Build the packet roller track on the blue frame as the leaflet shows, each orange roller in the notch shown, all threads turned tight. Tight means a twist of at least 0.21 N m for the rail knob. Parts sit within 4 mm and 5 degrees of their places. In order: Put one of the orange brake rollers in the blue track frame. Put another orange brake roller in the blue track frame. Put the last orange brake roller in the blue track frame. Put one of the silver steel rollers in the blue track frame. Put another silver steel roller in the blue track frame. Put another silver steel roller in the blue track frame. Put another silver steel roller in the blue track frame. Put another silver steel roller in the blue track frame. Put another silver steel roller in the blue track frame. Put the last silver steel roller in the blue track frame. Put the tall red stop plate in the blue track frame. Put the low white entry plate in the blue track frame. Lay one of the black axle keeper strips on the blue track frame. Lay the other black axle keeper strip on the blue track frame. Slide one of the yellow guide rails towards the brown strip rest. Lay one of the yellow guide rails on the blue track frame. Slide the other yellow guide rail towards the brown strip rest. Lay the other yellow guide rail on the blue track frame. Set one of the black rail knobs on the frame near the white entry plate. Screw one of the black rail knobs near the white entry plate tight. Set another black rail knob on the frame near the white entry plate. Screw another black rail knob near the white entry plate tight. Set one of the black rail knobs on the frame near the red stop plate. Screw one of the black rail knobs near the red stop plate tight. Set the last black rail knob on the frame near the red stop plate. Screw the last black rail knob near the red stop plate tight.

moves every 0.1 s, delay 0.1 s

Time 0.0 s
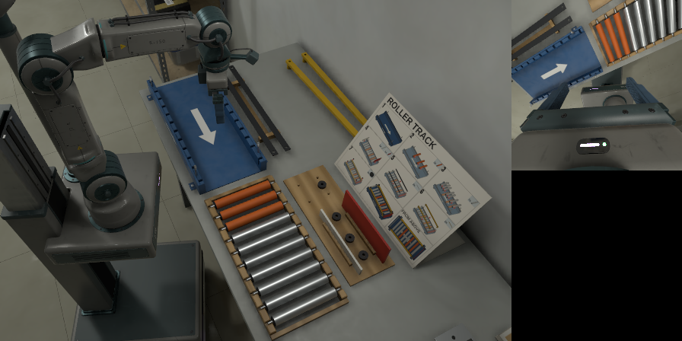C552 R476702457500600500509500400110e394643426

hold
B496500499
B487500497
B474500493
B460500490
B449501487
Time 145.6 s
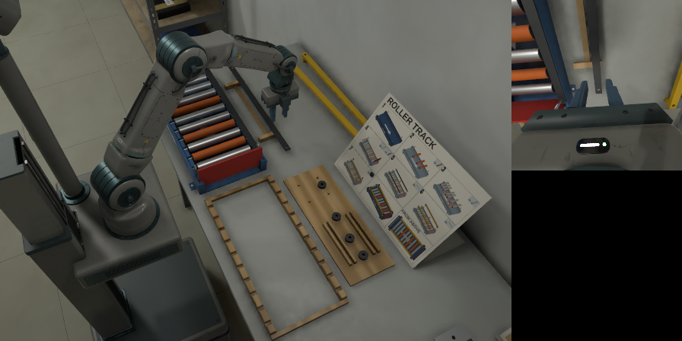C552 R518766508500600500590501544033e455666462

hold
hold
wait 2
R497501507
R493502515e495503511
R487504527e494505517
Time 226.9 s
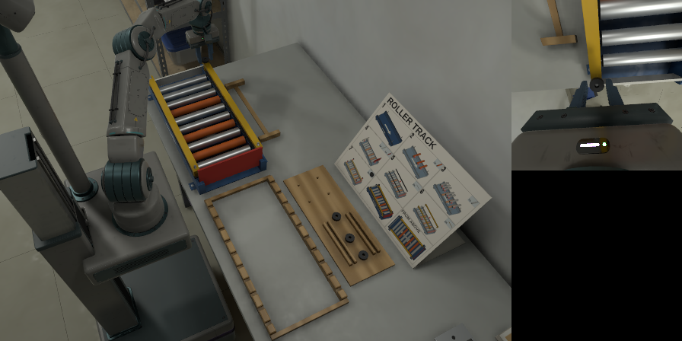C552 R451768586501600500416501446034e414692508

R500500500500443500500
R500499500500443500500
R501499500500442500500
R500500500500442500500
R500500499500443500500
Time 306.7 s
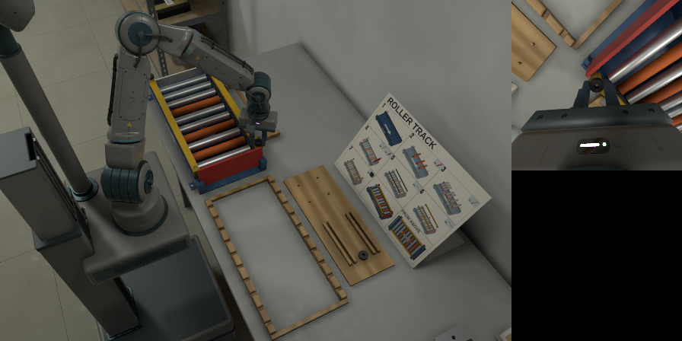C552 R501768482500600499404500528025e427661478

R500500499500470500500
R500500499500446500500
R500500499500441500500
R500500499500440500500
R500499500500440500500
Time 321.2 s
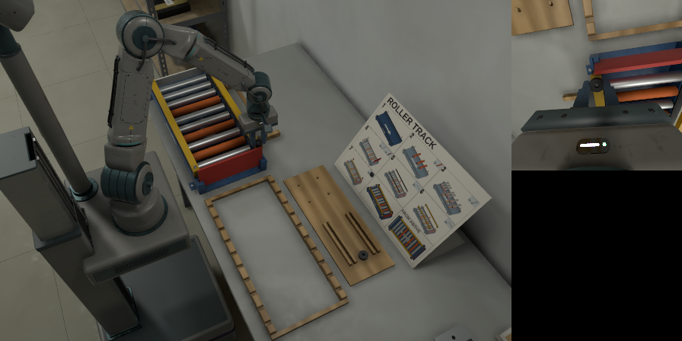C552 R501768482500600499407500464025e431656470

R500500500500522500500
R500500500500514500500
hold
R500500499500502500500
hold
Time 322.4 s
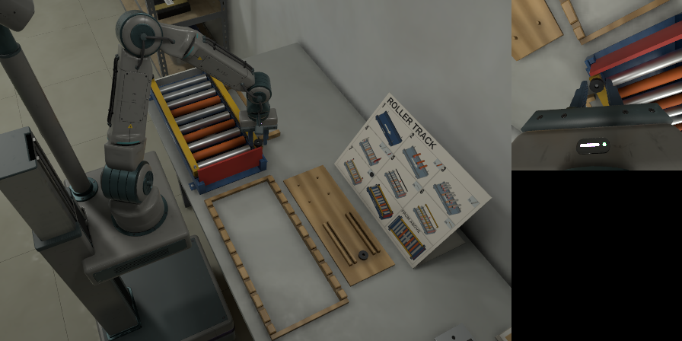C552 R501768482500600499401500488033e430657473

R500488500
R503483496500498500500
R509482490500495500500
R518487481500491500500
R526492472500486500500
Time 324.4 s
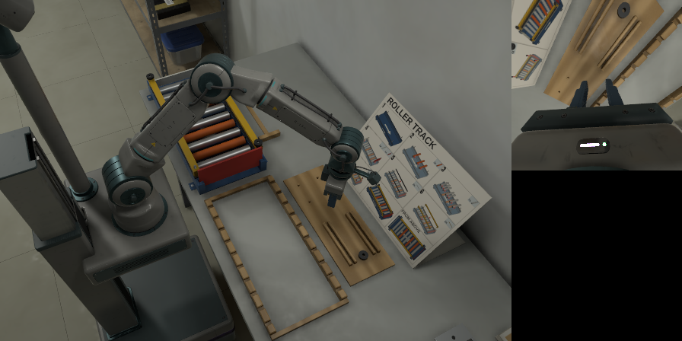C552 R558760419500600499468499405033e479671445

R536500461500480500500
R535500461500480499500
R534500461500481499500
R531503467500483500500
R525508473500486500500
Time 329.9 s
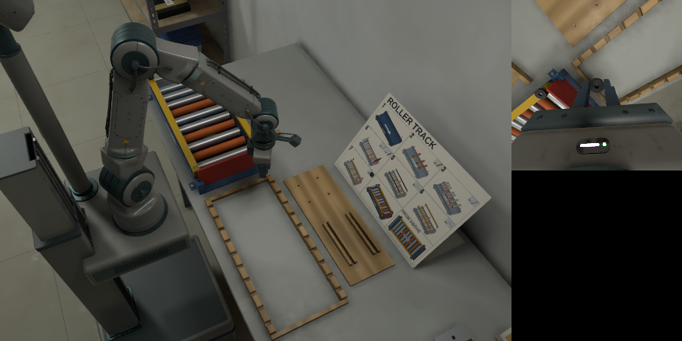C552 R502760449500600499491499400026e436647441

R452500536501504501500
R455500533500504501500
R459500530500503501500
R468499523500503500500
R478500516
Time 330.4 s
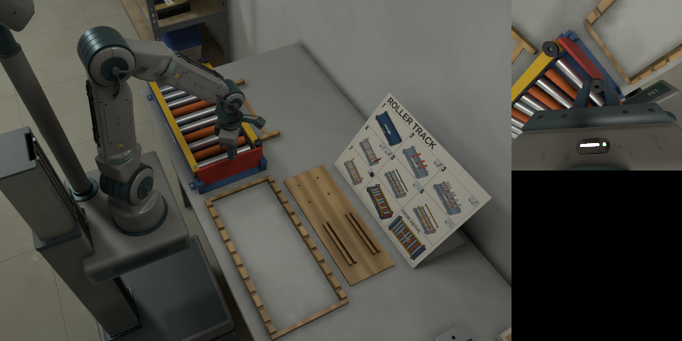C552 R480760466500600499485499401026e423643433

R489500508
hold
hold
R500500500
B499500500
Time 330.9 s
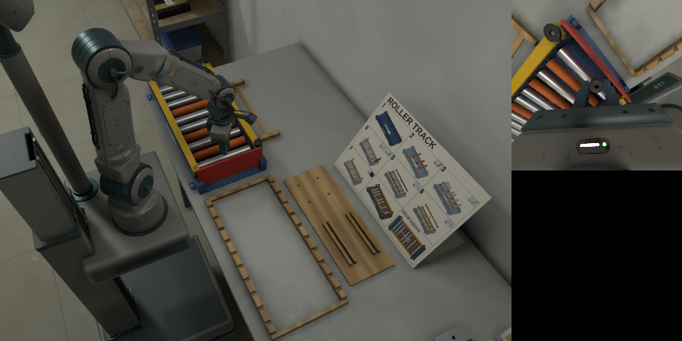C552 R475760469500600499484499401026e422643431

B490500500
B475500500
B459500501
B450500502
B450500502
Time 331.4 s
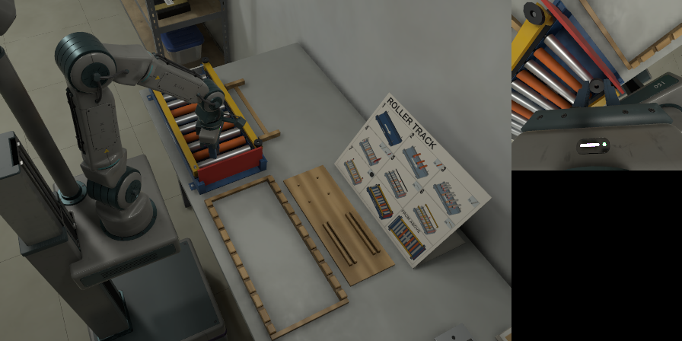C552 R465760465500600499483499401026e414643427

B458500501
B474500501
hold
R502501501500500501500
hold
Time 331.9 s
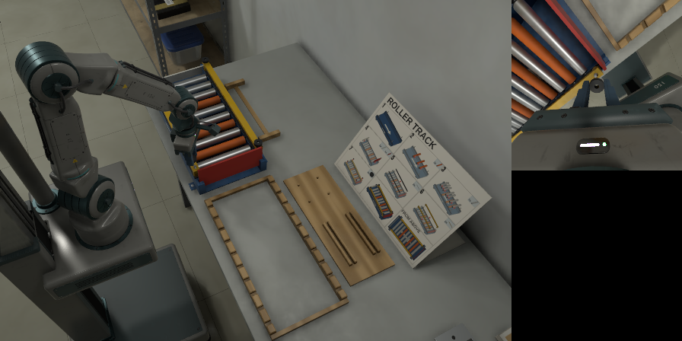C552 R451760459500600499484499401026e398643420

hold
hold
hold
R501504500 B500500500
R501507500
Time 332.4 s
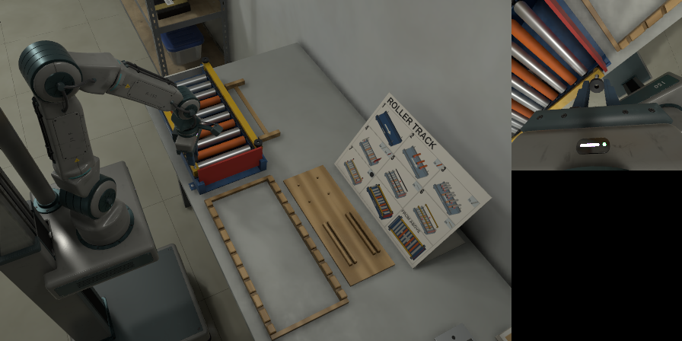C552 R452760459500600499484499401026e398643420

R502507500
R501504500
hold
hold
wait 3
R500503500
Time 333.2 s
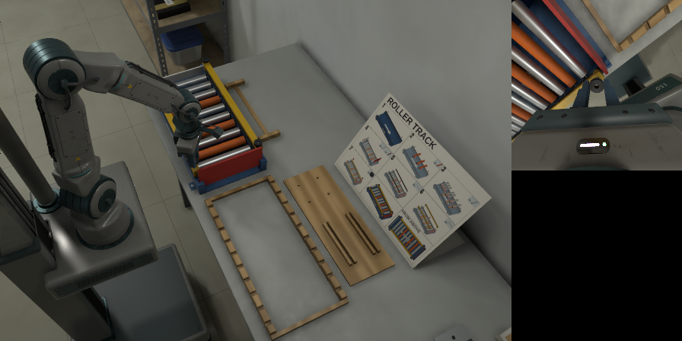C552 R452763459500600499484499401026e399643423

R500506500
R499508500
R499508500
R500507499
R501506500
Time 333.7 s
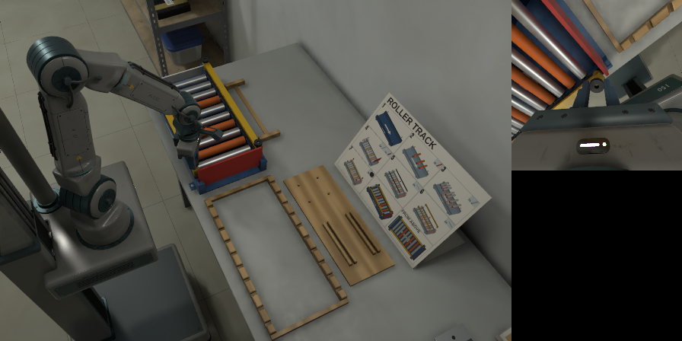C552 R452765459500600499484499401026e401644425

R500504500
R500503500
hold
hold
hold
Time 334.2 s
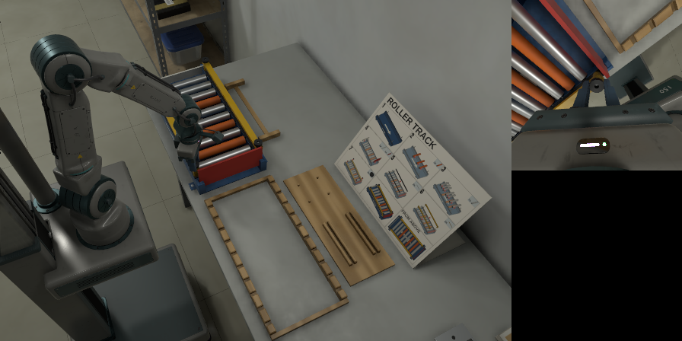C552 R452767459500600499484499401025e402644427

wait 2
R500500500500522500500
R500500500500544500500
R500500500500554500500
R500500500500554500500
R500500500500555500500
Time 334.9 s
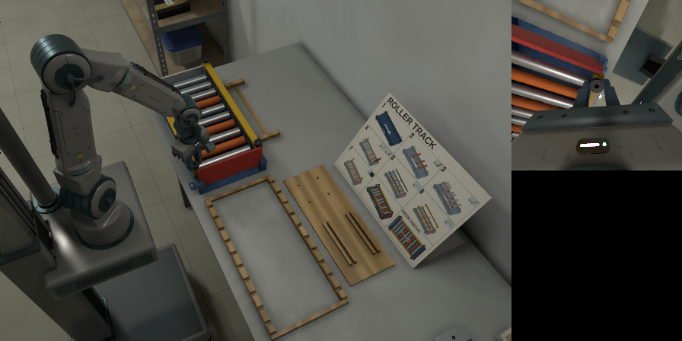C552 R452767459500600499433499426025e401644427

R500500499500553500500
R500500499500541499500
R500500499500528500500
R500500499500520500500
R500500499500518500500
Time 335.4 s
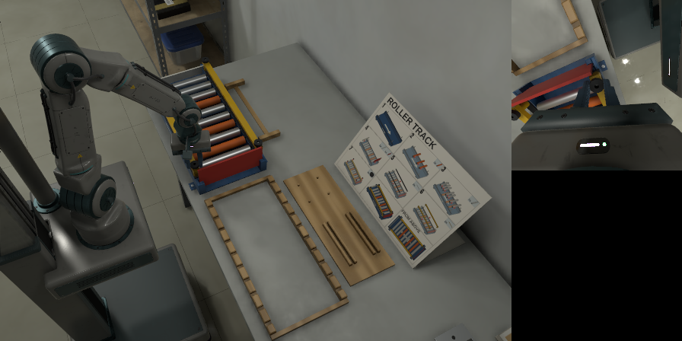C552 R452767459500600500401500489025e401644428

R499500499500518500500
R499500499500513500510
R499500499500488500507
R500500500500460500500
R501500500500444500500
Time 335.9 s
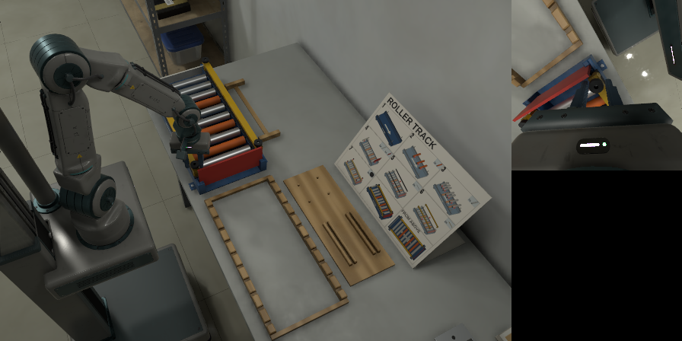C552 R452767458500600500400500494032e401644427

R500500500500441500500
R500499500500441500500
R500499500500440500500
R500500500500440500500
R500500500500448500487
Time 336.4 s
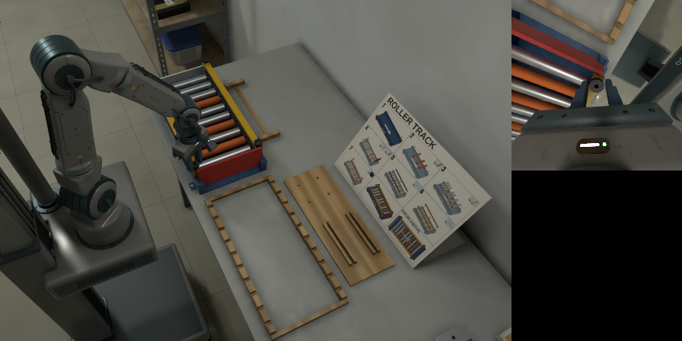C552 R452767459500600500455500411032e401644426

R500500500500487500500
R500500500500530500500
R500500500500555500500
R500500500500559500500
R500500500500559500500
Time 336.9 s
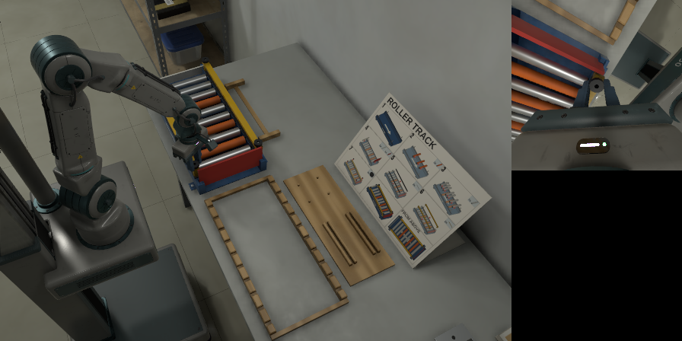C552 R452767459500600500438500421025e402644426

R500500500500560500490e497500504
R500500499500560500500
R500500499500552500510
R499500499500513500507
R500500500500470500500
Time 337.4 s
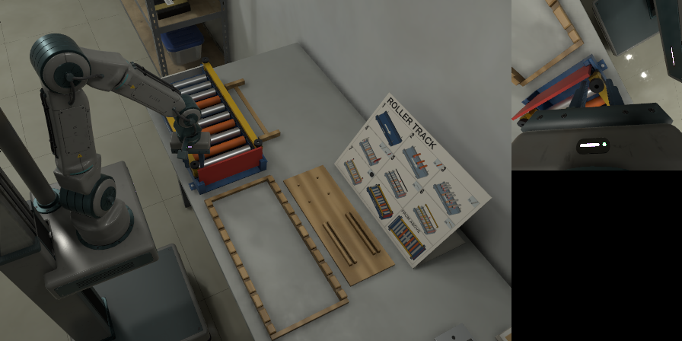C552 R452767459500600500400500505035e401644428

R500500500500446500500
R500500500500441500500
R500499500500440500500
R500499500500440500500
R500500500500441500500
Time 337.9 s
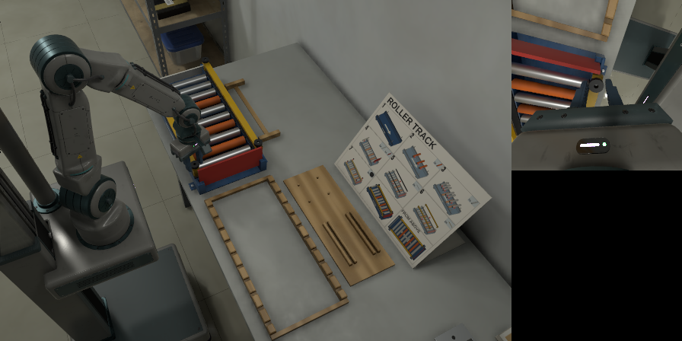C552 R452767459500600499437500422032e401644427

R500500500500449500487
R500500500500487500500
R500500500500529500500
R500500500500554500500
R500500500500560500500
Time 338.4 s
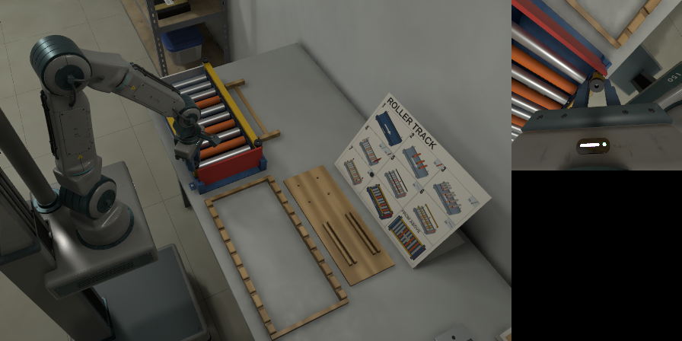C552 R452767459500600499447500415027e401644426

R500500499500560500490
R500500499500559500500
R500500499500559500500
R500500499500552500510e497500504
R500500499500513500506
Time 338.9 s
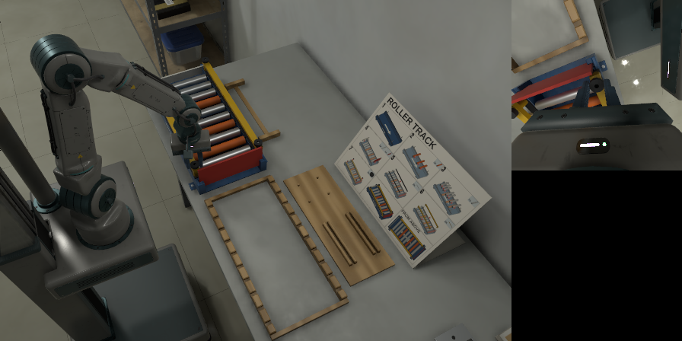C552 R452767459500600500400500492027e401644427

R499500499500470500500
R500500499500446500500
R500500500500441500500
R500500501500441500500
R500500500500441500500
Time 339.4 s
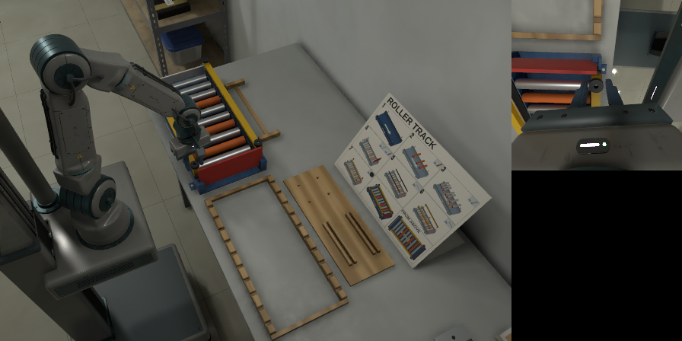C552 R452768459500600499422500437033e401644427

R500499500500440500500
R500499500500448500486
R500500500500485500500
R500500500500527500500
R500501500500550500500
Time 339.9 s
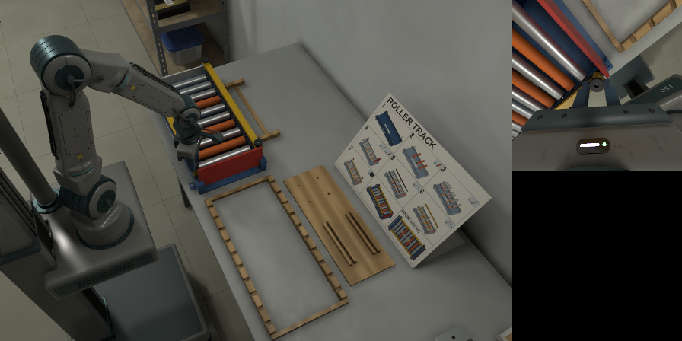C552 R452767459500600500476500403027e401644426

R500501500500555500500
R500500499500555500500
R500500499500555500500
R500500499500555500500
R500500499500552500500
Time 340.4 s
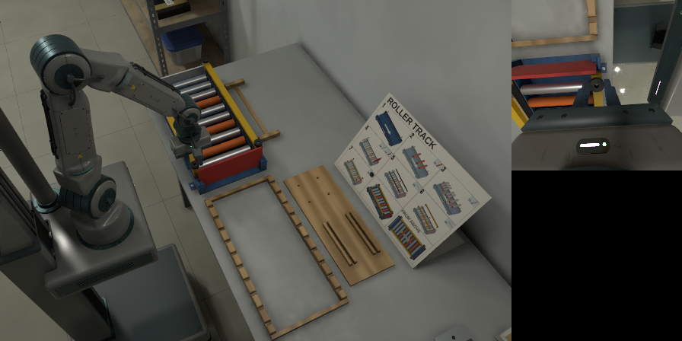C552 R452767459500600499407500464027e401644427

R500500499500534500500
R499500499500514500500
hold
hold
R500501499500478500510
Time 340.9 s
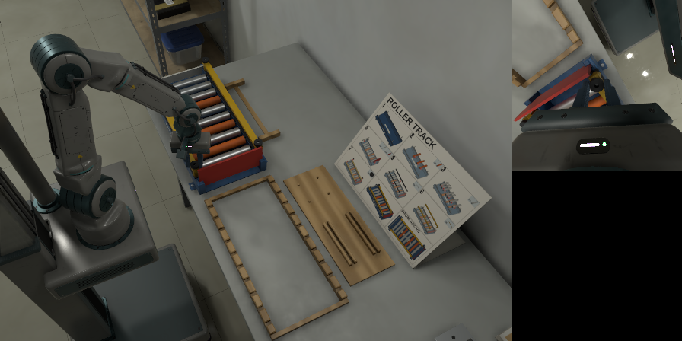C552 R452767459500600500400500503027e401644427

R500501499500456500506
R500501499500445500500
R500500500500445500500
R500500500500445500500
R500500500500445500500
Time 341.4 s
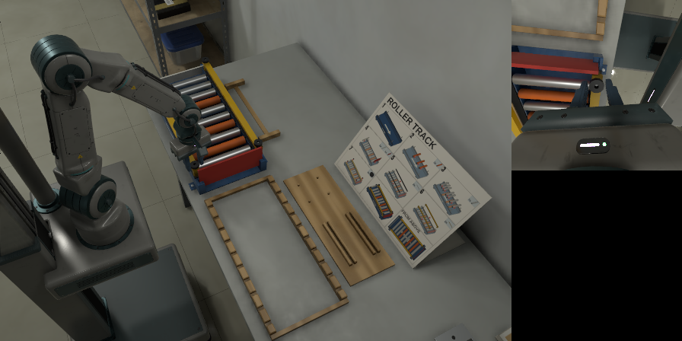C552 R452768459500600500433500426033e402644427

R500500500500445500500
R500500500500452500486
R500500500500489500500
R500500500500531500500
R500500500500555500500e497500504
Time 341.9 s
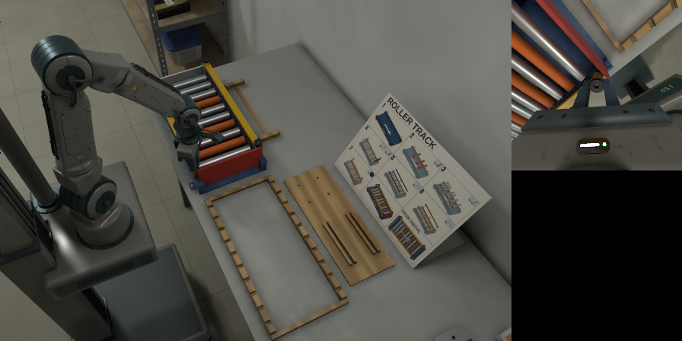C552 R452768459500600500475500403025e402644426

R500500500500559500500
R500500500500559500490
R500500500500560500500
R500500500500560500500
R500500500500552500510
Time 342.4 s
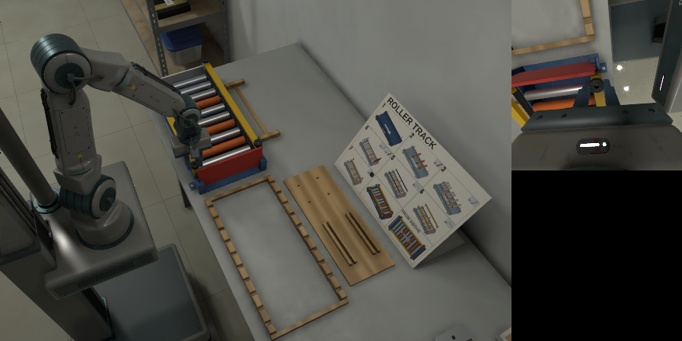C552 R452768459500600499404500473025e401644428

R500500500500513500507
R500500500500470500500
R500499500500446500500
R500499500500441500500
R500500500500440500500
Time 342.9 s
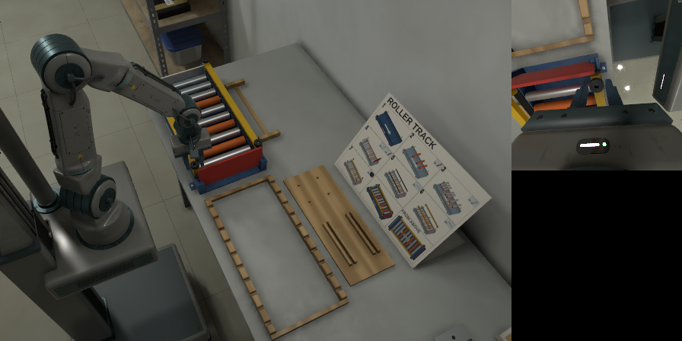C552 R452768459500600499411500455032e401644428

R500500500500440500500
R500500500500440500500
R500500500500448500487
R500500500500487500500
R500500500500530500500
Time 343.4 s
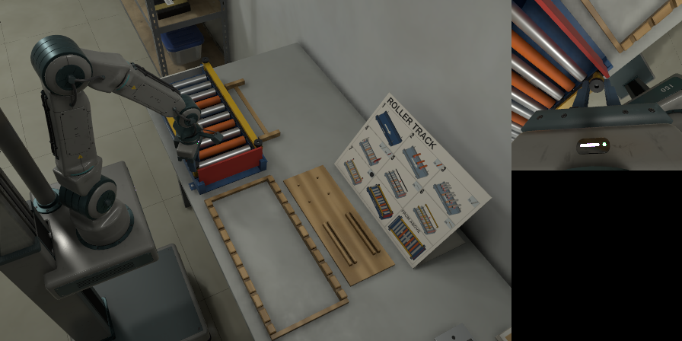C552 R452768459500600499486499401027e402644426

R500500500500555500500
R500500500500560500500
R500500500500560500490
R500500500500559500500e497500504
R500500500500559500500
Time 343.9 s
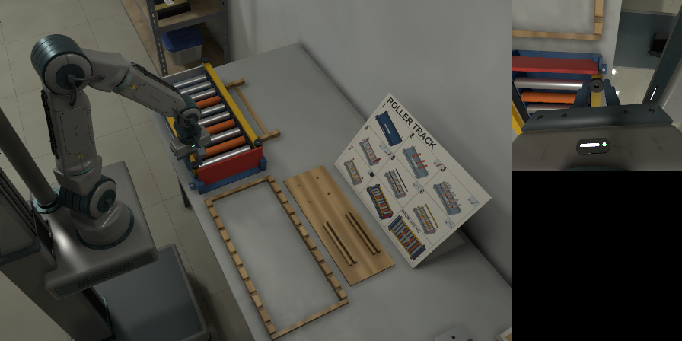C552 R452768459500600499407500463026e401644427

R500500500500551500510
R500500500500513500506
R500500500500470500500
R500500500500446500500
R500500500500441500500
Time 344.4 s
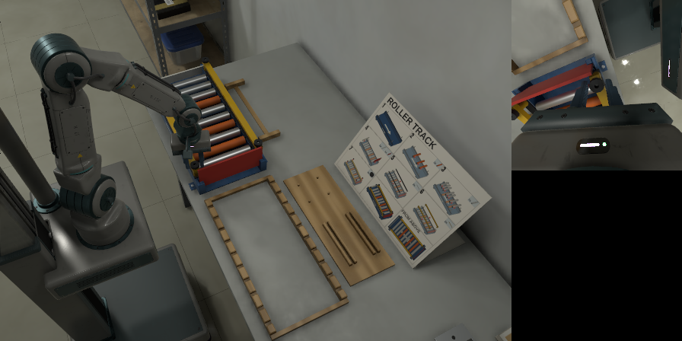C552 R452768459500600499403500474032e401644428

R500500500500441500500
R500499499500441500500
R500499499500441500500
R500500500500448500487
R500500501500487500500
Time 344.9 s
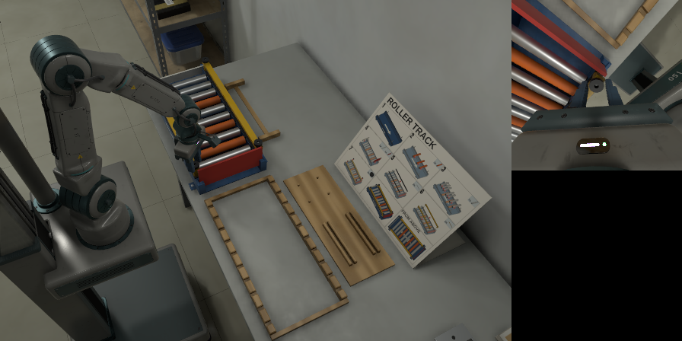C552 R452768459500600499473500404032e402644426

R500500500500530500500
R500500500500554500500
R500500500500559500500
R500500500500559500500
R500500500500559500490
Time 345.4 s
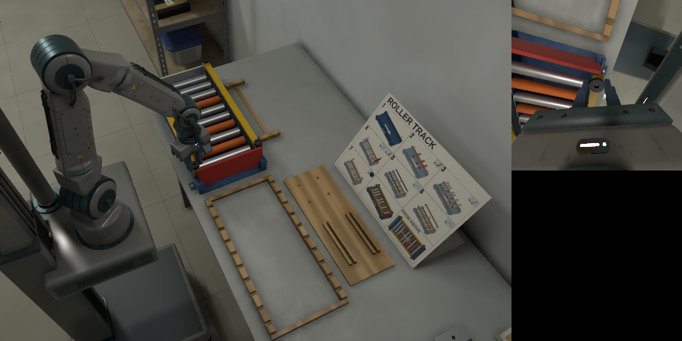C552 R452768459500600499417500444027e401644427

R500500500500560500500
R500500500501552500510e497500504
R500500500500515500506
R499500500500473500500
R500500499500450500500
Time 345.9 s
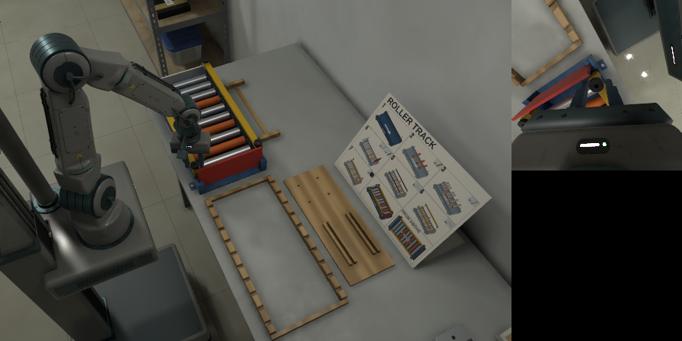C552 R452768459500600499400500495033e401644428

R500500499500445500500
R500500500500445500500
R500500501500445500500
R500500500500445500500
R500500500500448500500
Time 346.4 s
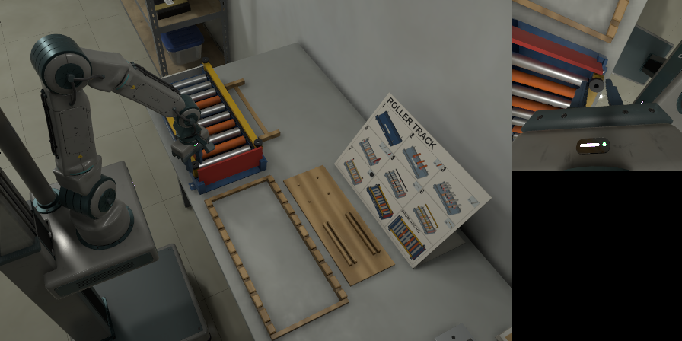C552 R452768459500600499455500411033e402644427

R500500500500466500500
hold
hold
hold
R500500500500522500486
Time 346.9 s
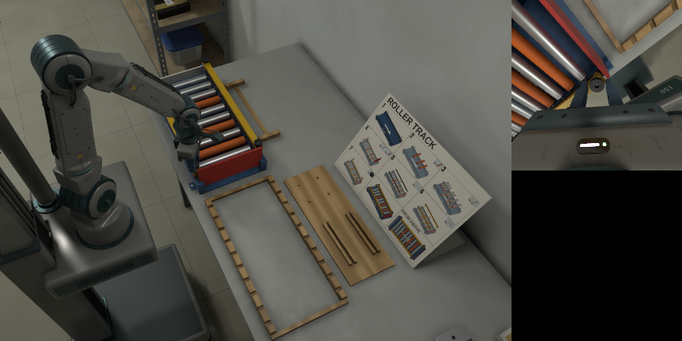C552 R452768459500600500483500401033e402644427

R500500500500543500500
R500500500500554500500
R500500500500555500500
R500500500500555500500
R500500500500555500490
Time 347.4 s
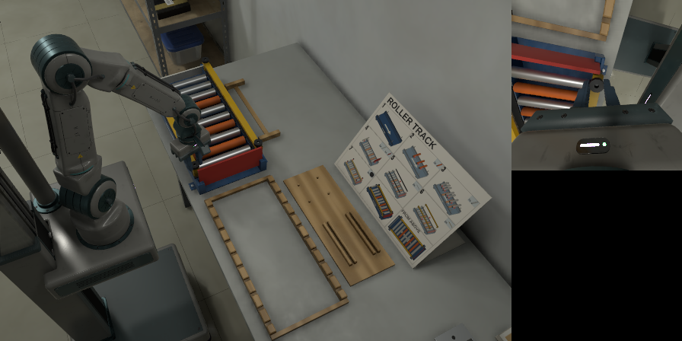C552 R452768459500600499420500441025e401644427

R500500500500555500500
R500500500500548500510
R500500500500511500507
R500500500500469500500
R500500499500445500500
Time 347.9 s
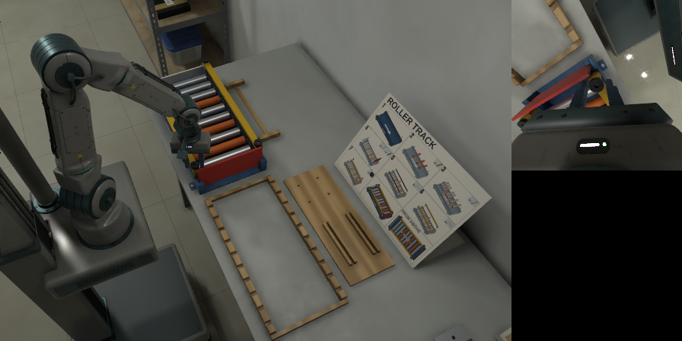C552 R452768459500600499401500484032e401644428

R500500499500441500500
R500499500500441500500
R500499500500441500500
R500500500500440500500
R500500500500448500487
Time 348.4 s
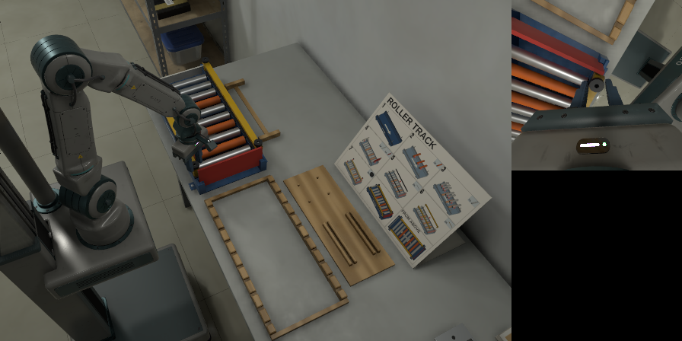C552 R452768459500600500464500407032e402644426

R500500500500487500500
R500500500500530500500
R500500500500554500500
R500500500500559500500e497501505
R500500500500560500500
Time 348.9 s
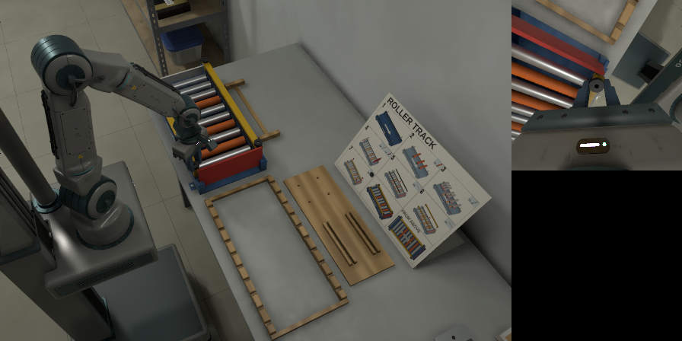C552 R452768459500600499431500428026e402644427

R500500500500560500490
R500500500501559500500
R500500500500552500510
R500500500500513500506
R500500500500470500500
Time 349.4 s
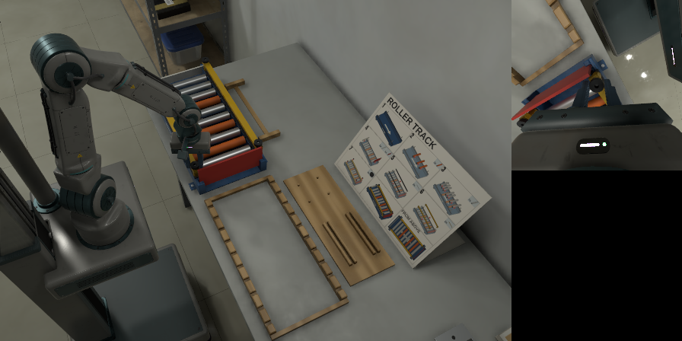C552 R452768459500600499400500505035e401644428

R500500499500446500500
R500500500500441500500
R500500500500440500500
R500499500500440500500
R500499500500441500500
